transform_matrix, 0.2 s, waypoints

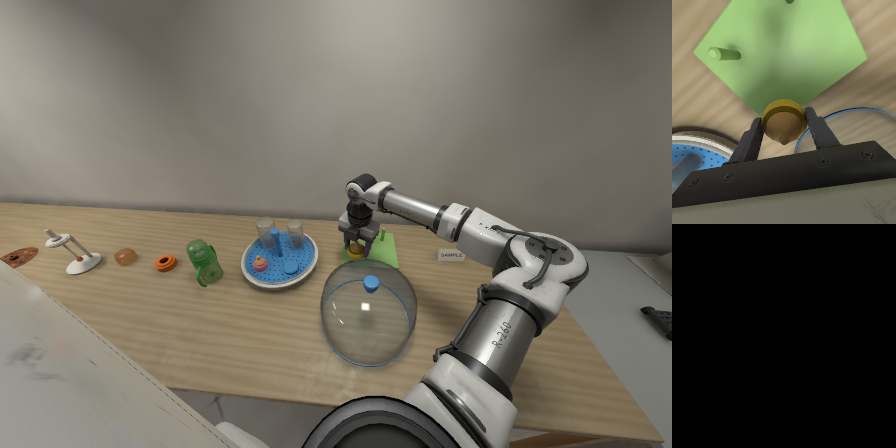R 712 192 66, 1 0 -100, -9 -100 0, 57. Base. Head 26 41. Camera 246 37 593, 68 33 -65, 44 -90 0
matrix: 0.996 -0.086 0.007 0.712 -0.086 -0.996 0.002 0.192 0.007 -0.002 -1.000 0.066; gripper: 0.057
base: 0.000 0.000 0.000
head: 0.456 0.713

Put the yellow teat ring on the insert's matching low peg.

matrix: 0.996 0.089 0.007 0.693 0.089 -0.996 0.003 0.215 0.007 -0.002 -1.000 0.069; gripper: 0.053
